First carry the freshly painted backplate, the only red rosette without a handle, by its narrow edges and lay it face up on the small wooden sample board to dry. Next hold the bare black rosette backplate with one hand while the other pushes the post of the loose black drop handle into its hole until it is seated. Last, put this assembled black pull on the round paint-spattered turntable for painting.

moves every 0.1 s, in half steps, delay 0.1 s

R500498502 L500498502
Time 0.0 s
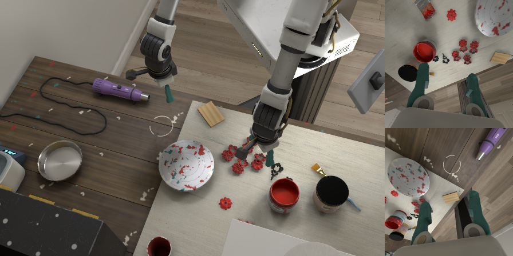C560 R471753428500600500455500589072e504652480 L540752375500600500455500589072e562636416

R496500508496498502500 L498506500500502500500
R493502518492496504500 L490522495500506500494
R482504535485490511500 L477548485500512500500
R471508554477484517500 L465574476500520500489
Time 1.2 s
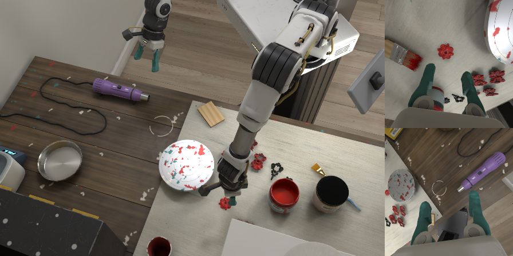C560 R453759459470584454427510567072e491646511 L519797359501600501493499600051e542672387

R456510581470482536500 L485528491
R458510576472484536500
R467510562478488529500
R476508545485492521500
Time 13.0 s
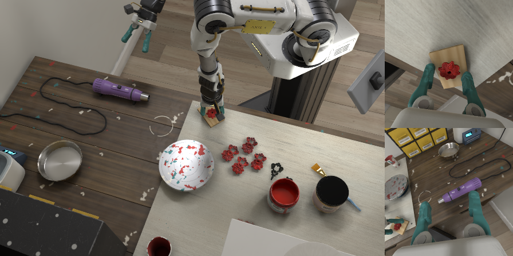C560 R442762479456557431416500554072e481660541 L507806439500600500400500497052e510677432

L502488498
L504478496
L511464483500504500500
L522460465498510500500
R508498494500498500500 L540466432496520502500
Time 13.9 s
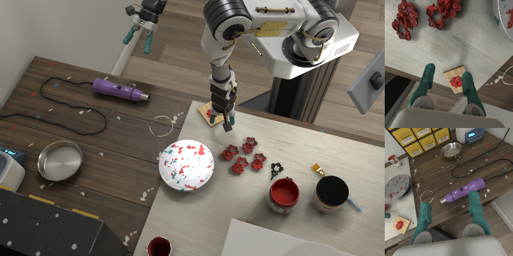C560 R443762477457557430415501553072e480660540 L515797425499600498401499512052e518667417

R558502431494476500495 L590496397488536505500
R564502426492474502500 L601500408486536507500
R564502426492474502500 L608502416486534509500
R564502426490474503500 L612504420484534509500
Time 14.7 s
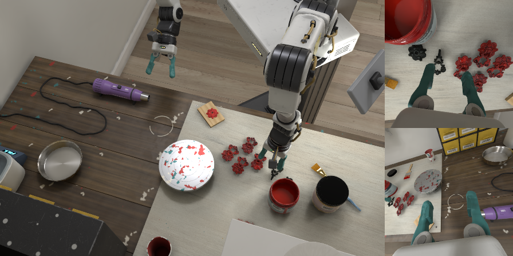C560 R467764448482547414402502521064e472669528 L555798385486597483419499559052e550671383

R562502430488476503496 L554516455490516505500
R556502435488478503500 L534514468494510504500
R551502443490480503500 L523508481496506502500
R538500458494484500500 L510502493
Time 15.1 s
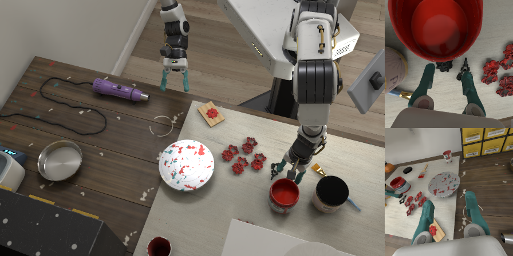C560 R478765433496541409400501505060e468676520 L566801375479596479427500569052e562675378

R525500475496490500500 L504500500
R513498489 L500498502
hold
hold
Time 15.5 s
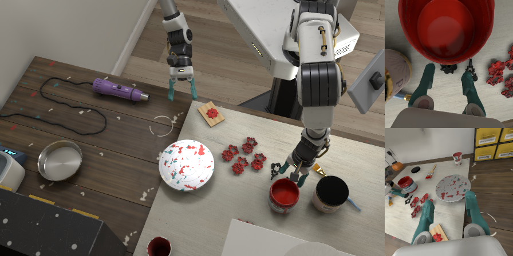C560 R484765427503538407400500497060e468680515 L568802374479595478428500570052e563676378

hold
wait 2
R498498504 L500498504
L498498504
hold
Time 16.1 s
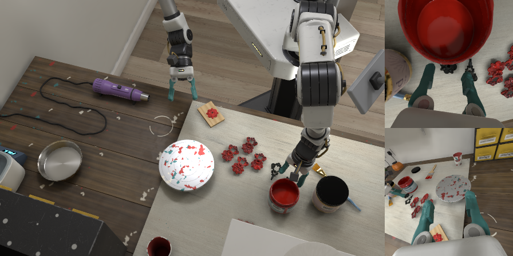C560 R484765427503538407400500497060e468680515 L567802374479595478428500570052e563676378

hold
hold
L500500500500500502489
L498502500500500502472
L496506498500498500500
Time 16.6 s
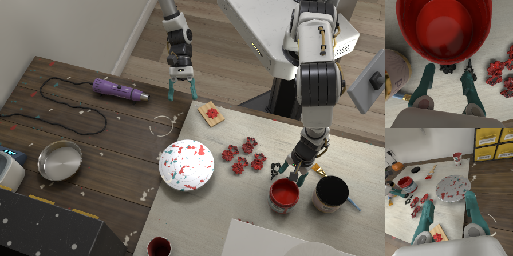C560 R484765427503538407400500497060e468679516 L567802374479595478428500570052e563676378

L494510496500498500460
L494510494498498500460
L496508494498500500467
L498506498
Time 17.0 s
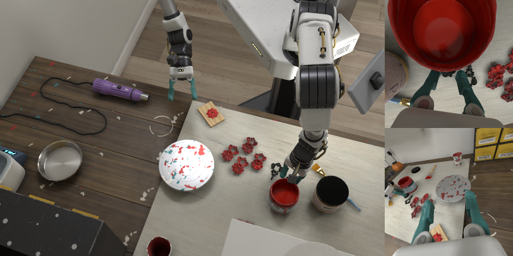C560 R484765427503538407400500497060e468679515 L566804373478595478427500569014e563678377

L500506500
L500510502500498500500
L500514502
L502512502
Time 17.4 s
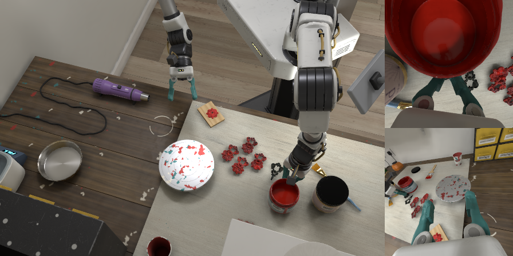C560 R484765427503538407400500497060e468679515 L565806373479595477427500569003e562680377

L504508506
L511502511
L519502521
L526502527504500496500
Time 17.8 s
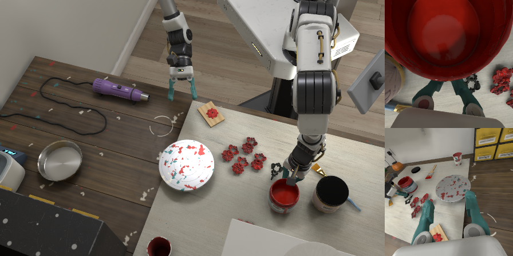C560 R484765427503538407400500497060e468679515 L566807373479595477427500568003e562682376

L528502531508500494500
L526502531511500489500
L526502531513500487500
L521500525513500489500
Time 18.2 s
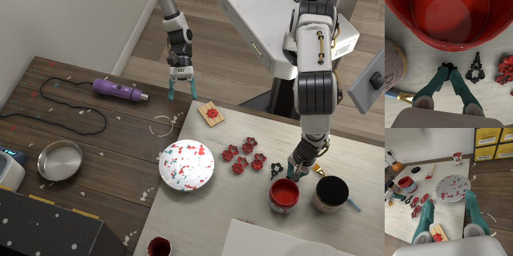C560 R484765427503538407400500497060e468679515 L571807378482596481427500568003e562682376

L515496517510500493506
L509486510508494496500
L504476506506482498521
L502476504510462497500
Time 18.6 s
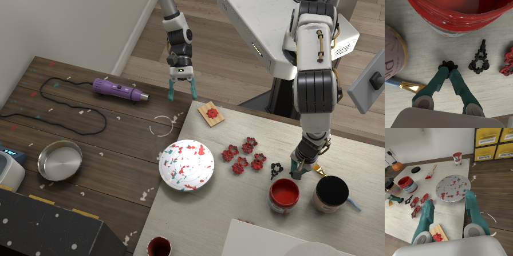C560 R484765427503538407400500497060e468679515 L574807382488598487426500567003e562680376

L502484504516442495538
L504490504518432493500
L504492504518428493515
L502492504514438493500
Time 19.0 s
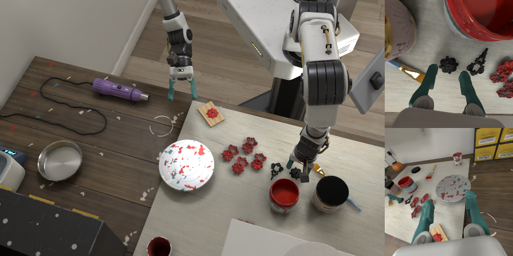C560 R484765427503538407400500497060e468679516 L574803382495600493408498539041e566674378

L502494504510454493500
L502496504506474496500
hold
L500498502
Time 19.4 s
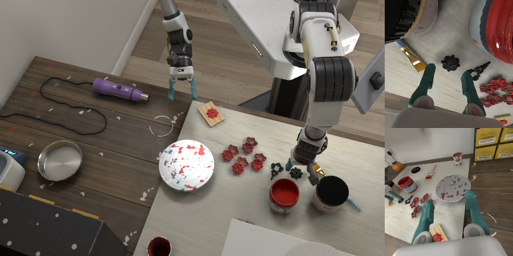C560 R484765427503538407400500497060e468679515 L575802383500600500400500506050e569673378

hold
hold
L498506500
L498514500500502500497
L496518498
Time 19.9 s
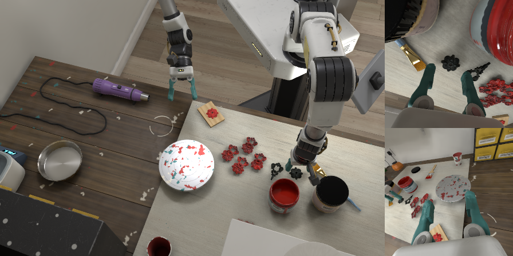C560 R484765427503538407400500497060e468679515 L575803382500600500400500505050e569673378

L498518498
L498516500
L500514502
L500510502
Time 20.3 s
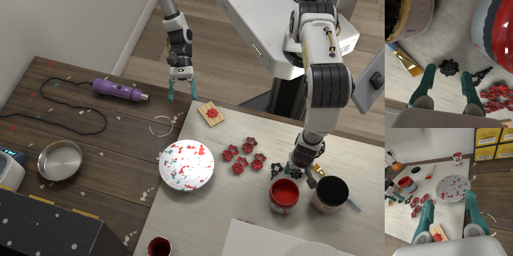C560 R484765427503538407400500497060e468679515 L574806382500600500400500506048e568677377

hold
L500502502
hold
L502498502498500500492
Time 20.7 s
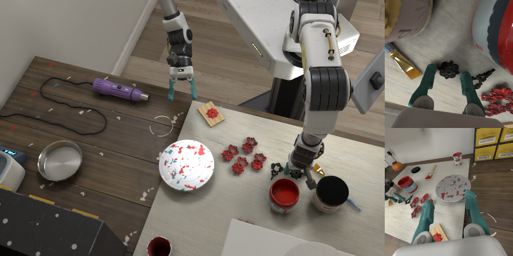C560 R484765427503538407400500497060e468679515 L574808382500600500400500506047e567679376

hold
L500498502
hold
hold
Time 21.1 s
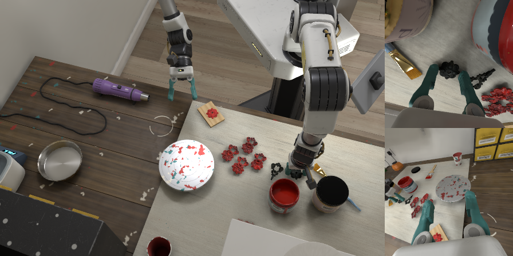C560 R484765427503538407400500497060e468679515 L574808382500600500400500506039e567679376

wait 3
L502500502
L502504502
L502508502
L500514502
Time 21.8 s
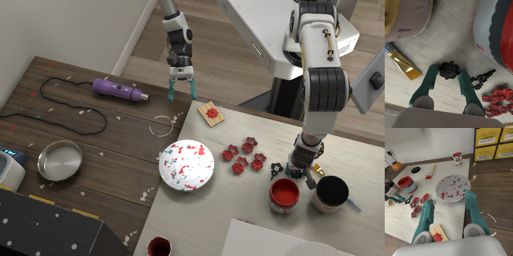C560 R484765427503538407400500497060e468679515 L574809382500600499400500506040e567679376

L500518502
hold
hold
hold
L500506502
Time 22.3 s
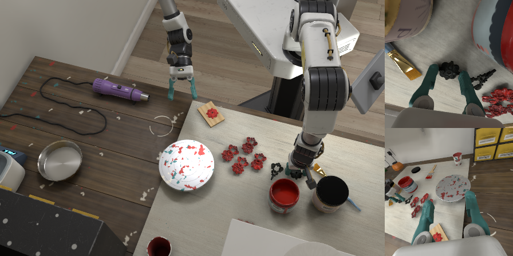C560 R484765427503538407400500497060e468680515 L574809382500600499400500506040e567679376

L500496502
L500488502
L500480502
L500470504
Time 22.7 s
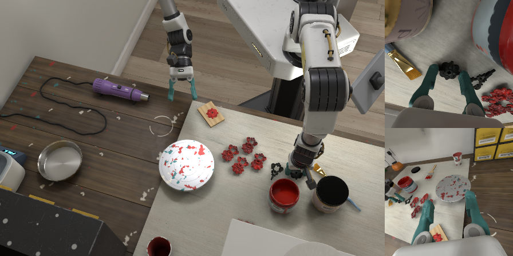C560 R484765427503538407400500497060e468680516 L574808382500600500400500506040e567678376

L502464502
L502472502
hold
hold
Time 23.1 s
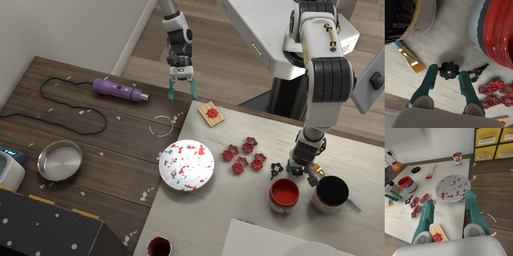C560 R484765427503538407400500497060e468679516 L574802382500600499400500506040e568673378

hold
hold
L496492504500502500500
L488484507500504500500
L468474510500512500500
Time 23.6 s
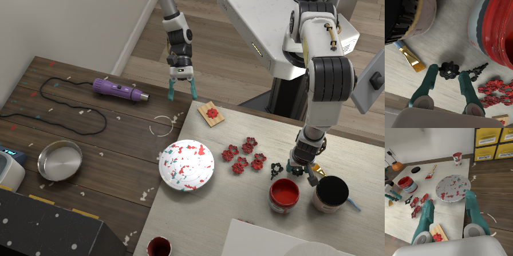C560 R484765427503538407400500497060e468679515 L574802382500600500400500506040e568672378

L449466513500520500500
L421460516500534500500
L401458520500548500500
L389458526500556500500
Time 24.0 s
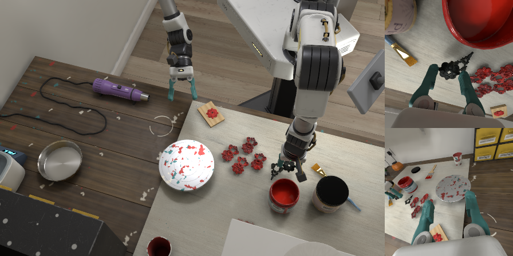C560 R484765427503538407400500497060e468680515 L564796384500600500402500519040e559666383

L383460528500560500500
L382462537500560500500
L380462541500560500500
L380462547500558500500
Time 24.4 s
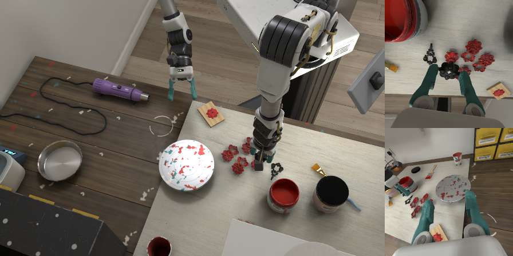C560 R484765427503538407400500497060e468679515 L544789388500600499414501552040e543658395

L379460551502558500500
L381460551502556500500
L381460551500556502500
L381462551500556502500
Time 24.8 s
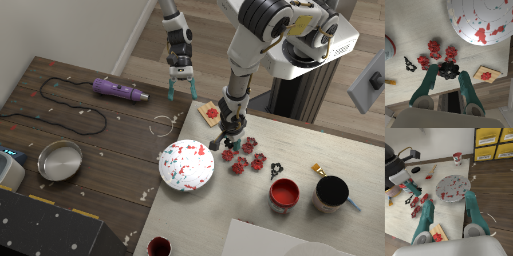C560 R484765427503538407400500497060e468679515 L518781399501600500445501583040e535653408

R502500498500498500497 L383464551500556502500
R501506484 L392464546500552500500
R502514466498500500496 L408470539500544500500
R503518450 L434478530502532500500
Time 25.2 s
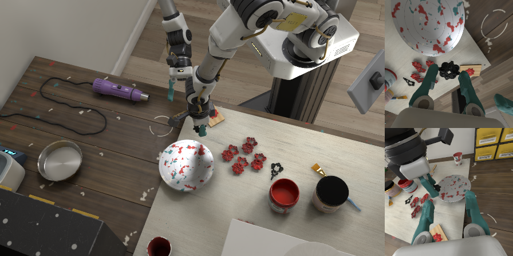C560 R484765427503538407400500496060e468680515 L497774407500600499476501597040e531652414

R505522442 L455486521502522502500
R505520446 L480492509
R505518454502500500496 L494496502
R504512466
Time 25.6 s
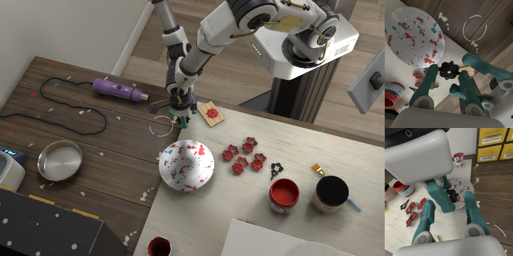C560 R484769416503537407400500496056e467687507 L484770413500600500496500600040e529654415

R503508476
hold
R502500496500500502482
L502498502
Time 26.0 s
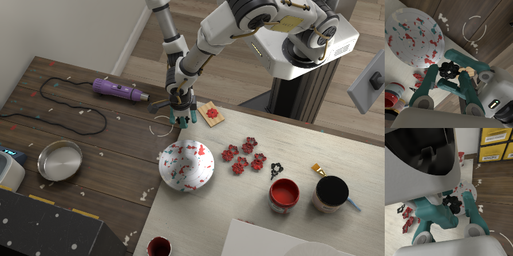C560 R484772410504537407400501496052e468689502 L484770413500600500496500600040e529654415

hold
hold
hold
R502498502500500500490
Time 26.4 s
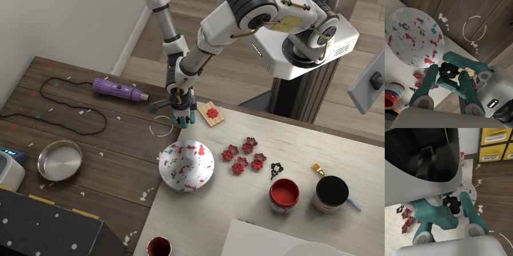C560 R484772410503538407400500496040e468689502 L484770413500600500496500600039e529654415

hold
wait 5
R502498500 L504500500
hold
hold
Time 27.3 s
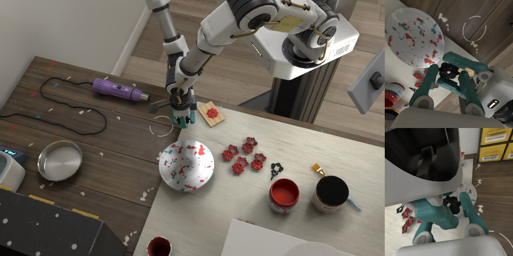C560 R484772410503538407400500496040e468689502 L484770413500600500496500600039e529654415

hold
L502498502500502500508
hold
hold
hold
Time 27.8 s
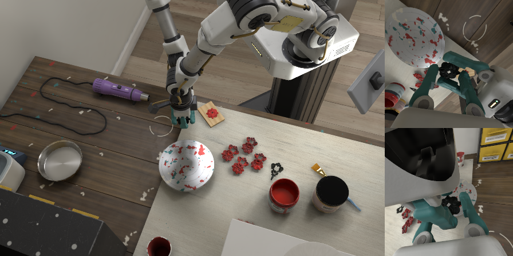C560 R484772410503538407400500496040e468689502 L485770413500600500497500600039e529654415

hold
hold
L500498502500500500505
hold
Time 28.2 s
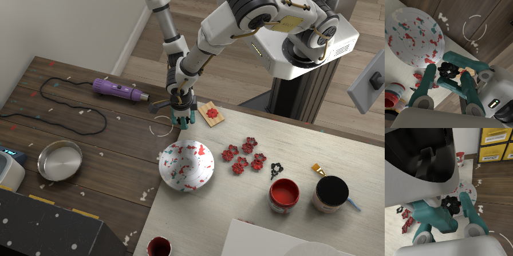C560 R484772409503538407400500496040e468689502 L485770413500600500497500600051e529654415

hold
L502492500
L504482500500498500500
L514472497500496500500
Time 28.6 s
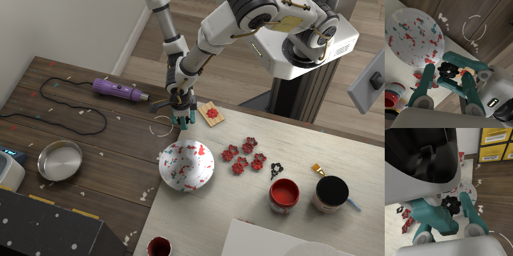C560 R484772410503538407400500496040e468689502 L484769413500600500497500600052e529653415

L530468494500492500500
L559476485500482500500
R502498504 L585490475500474500500
R503494512 L602514468500466500500
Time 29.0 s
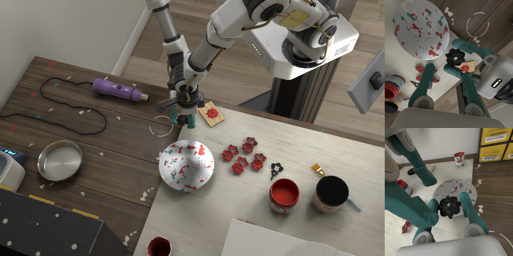C560 R484772410504538407400500496040e468689502 L490765411500600500491500600052e535648415

R501490524 L610534466500460500500
R496484538500502500500 L612552466500454498500
R489482549 L612562468500452498500
R475482559500504500500e493480556 L610568468500452498500
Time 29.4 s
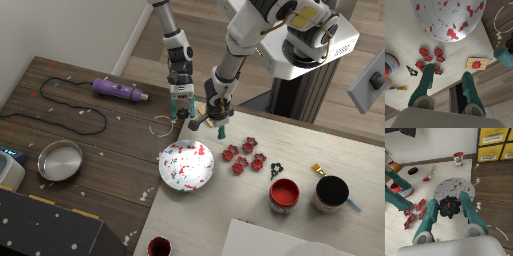C560 R484770415502538407400500497040e468686505 L513772403500600500461500592052e540646413

R462484568498504500500e494482564 L610570468498452500497
R452484573498506500500e498480566 L610568468498452500497
R446486575498506500500e502476566 L610566468498452500500
R442486575500508500500e506476564 L608566468500452500500
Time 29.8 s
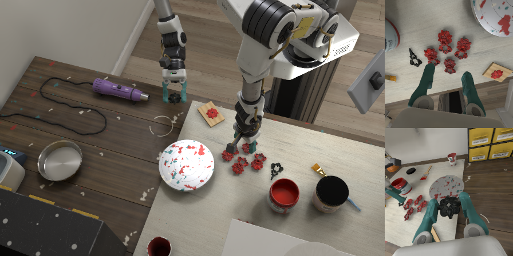C560 R477767426500538407400500500040e467682516 L532785397500600500437500578052e537655403

R440486575500508500500 L603564470500456500500
R440486575500508500500 L593556473500464500500
R442486577498508500500 L577546478498472500500
R440486577498508500500 L555532485498482500500
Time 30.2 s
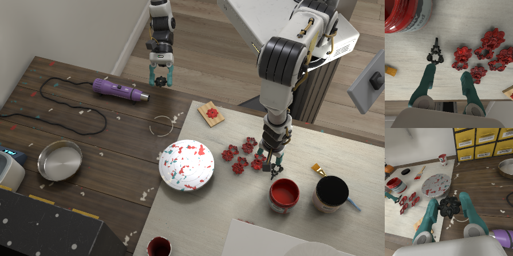C560 R464764443494538408400500506040e469676528 L554799390500600501416499554049e544668388

R440486577500508500500 L536520492498490498500
R442486575500508500500 L518508495500496498500
R446488571500508500500 L506500498500498500500
R459490554
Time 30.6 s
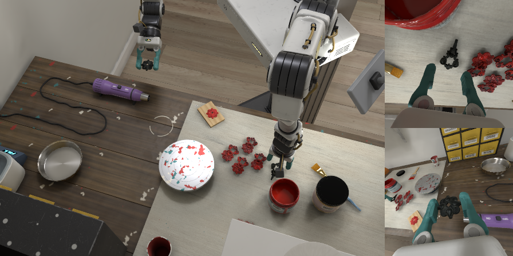C560 R453761458489538408401500512040e472671535 L560803388500600500412500548049e549674382

R472492536498504500500 L500498502
R487496519
R496498506
hold
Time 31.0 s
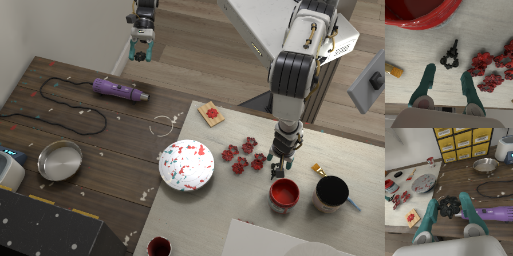C560 R448760464487537408401500514040e474670538 L560803388500600500412500548049e550673382

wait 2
L502502500500500500491
L500504498500500500474
L500506498
L498508496500500500460
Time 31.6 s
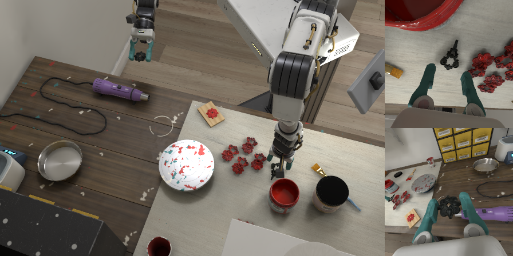C560 R448761464487537408401500514040e474670538 L560803388500600500412500548049e550674382

L498510496
L498510496
L500508498
L502506500
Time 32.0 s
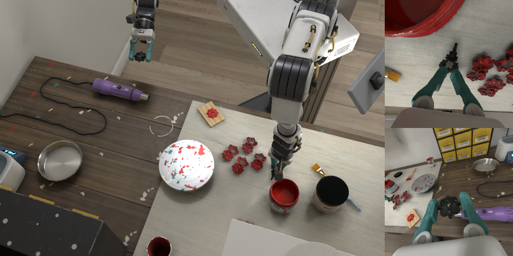C560 R448761464487537408401500514040e474670538 L559805387500600500412500548007e549676381

L502508500
L502512500500500500503
L500512502500500500503
L502510504500500500503
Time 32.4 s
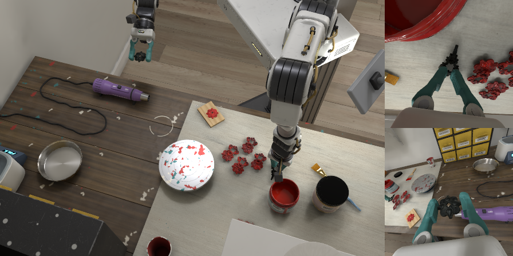C560 R448761464487537408401500514040e474670538 L559807387500600500412500548007e549678381

L507506512498500500503e484510503
L511504519500500500497e486512503
L516504529500500500500
L520504533
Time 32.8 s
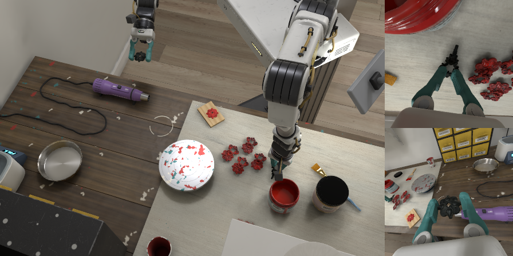C560 R448761464487537408401500514040e474670538 L560808388500600499412500548009e547679381

L522504535
L520504533
L515500525500500500506
L509496516500500500500
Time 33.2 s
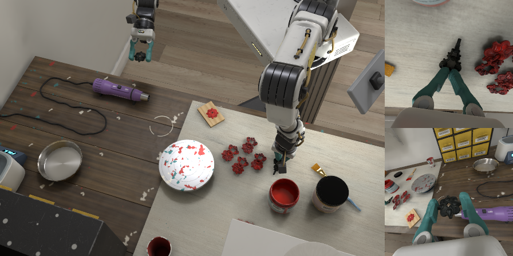C560 R448761464487537408401500514040e474670538 L563808394500600499412500548001e545682381

L502486506
L498476496500500500510
L491474484
L486480473500500500510
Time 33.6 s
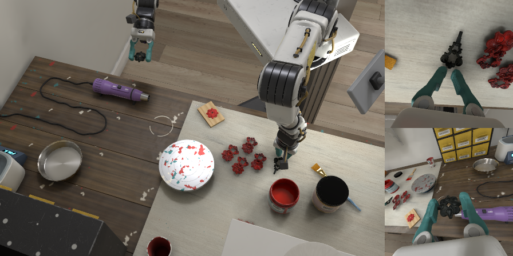C560 R448761464487537408401500514040e474670538 L564806396500600500412500548015e545680382

L484486465
L484488463500500500505
L484490471
L487492479
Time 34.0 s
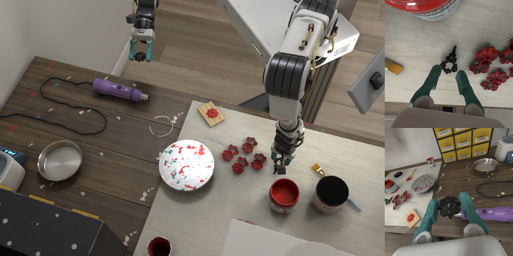C560 R448761464487537408401500514040e474670538 L561803390500600500412500548030e548674383

L493496488
hold
hold
hold
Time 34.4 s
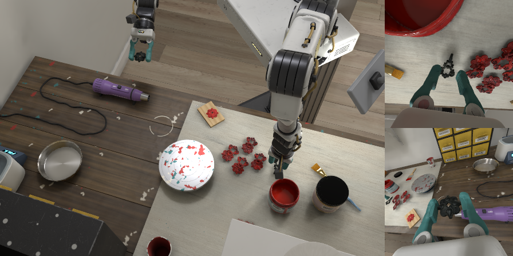C560 R448761464487537408401500514040e474670538 L559802387500600500412500548030e549673383

L500504496498500502497
L498508492496500502491
L493514484492500504500
L491518480490500505488
L491516482490500505500
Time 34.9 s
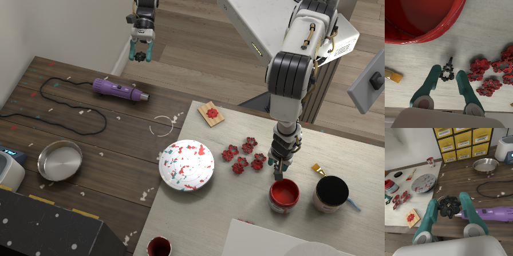C560 R448761464487537408401500514040e474670538 L559803386499600498412500548030e548675382

L493512486492500504500
L498510494
L500510498
L502510502
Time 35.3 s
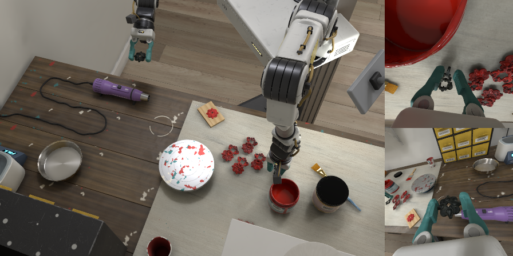C560 R448761464487537408401500514040e474670538 L557807383496600492412500548018e547678382

L502508502
L502506502
L500502500500500500489
L500504502
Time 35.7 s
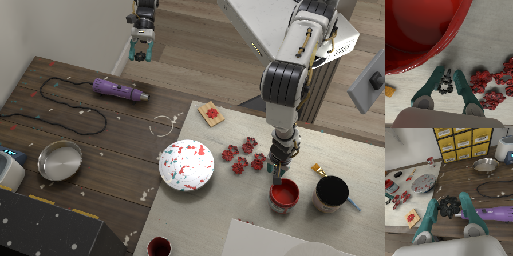C560 R448761464487537408401500514040e474670538 L557809382496600492412500548018e546680381

hold
hold
L502504500
L502502500500500500497
